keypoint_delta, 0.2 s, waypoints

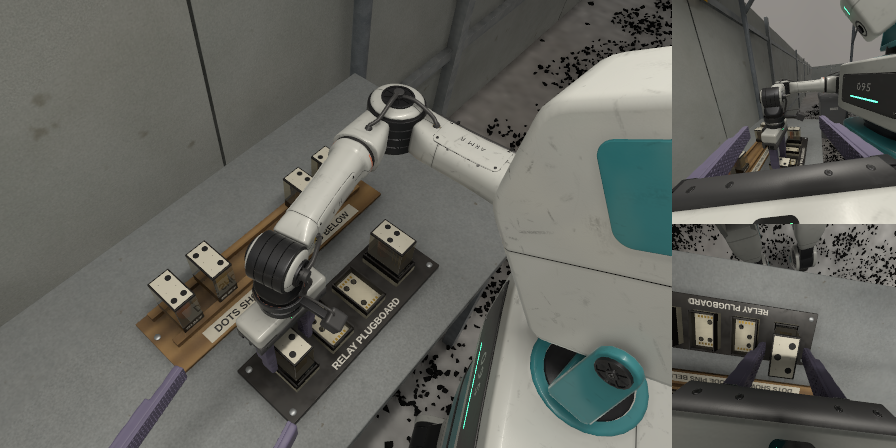R -58 786 323, 0 100 0, -66 0 -75, 68. L -99 556 160, 43 7 90, 90 -5 -43, 128. Base. Camera 878, 2 81 58, 100 -2 0

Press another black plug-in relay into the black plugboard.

R493464503501501500501501500 L500500500 B500500500
